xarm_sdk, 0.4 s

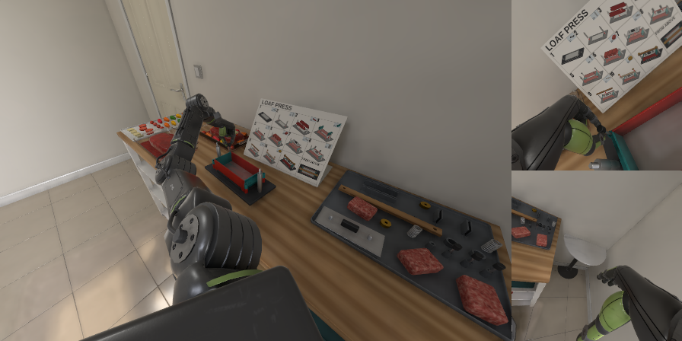R 279 -285 366, 0 0 -100, 100 0 0, 96, tips 15 -12 123, 21 106 124, 4 106 125, -13 107 122, -28 104 102. L 162 801 114, 2 -1 -100, -91 -42 -2, 2, tips 15 -35 124, 16 -60 125, 6 -45 63, -10 -43 57, -22 -42 51. Base. Head 71 37. Camera 47 84 497, 26 75 -61, 94 -33 0
right.set_servo_cartesian([278.7, -284.9, 365.7, -180.0, 0.1, 90.0])
right.set_gripper_position(850)
right.move_thumb(15.0, -12.0, 123.1)
right.move_index(21.1, 105.6, 124.2)
right.move_middle(4.0, 106.3, 125.3)
right.move_ring(-12.5, 106.7, 121.6)
right.move_little(-28.1, 104.4, 102.2)
left.set_servo_cartesian([162.2, 801.0, 114.0, -179.0, -1.3, -65.2])
left.set_gripper_position(17)
left.move_thumb(15.2, -35.3, 123.8)
left.move_index(15.6, -59.7, 124.9)
left.move_middle(6.5, -44.7, 63.3)
left.move_ring(-10.2, -42.7, 56.7)
left.move_little(-22.0, -41.6, 51.2)
base.move(0.0, 0.0, 0.0)
head.move(70.9, 37.2)

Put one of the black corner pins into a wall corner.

right.set_servo_cartesian([278.7, -285.1, 365.7, -180.0, 0.1, 90.0])
right.move_thumb(14.9, -12.0, 123.1)
left.set_servo_cartesian([163.0, 798.3, 103.3, -179.0, -1.3, -65.2])
left.set_gripper_position(0)
left.move_thumb(15.4, -41.4, 121.9)
left.move_index(16.3, -53.2, 122.9)
left.move_middle(6.4, -44.8, 63.5)
left.move_ring(-10.2, -42.8, 56.8)
left.move_little(-21.3, -40.8, 51.7)
base.move(0.1, -0.2, 0.0)
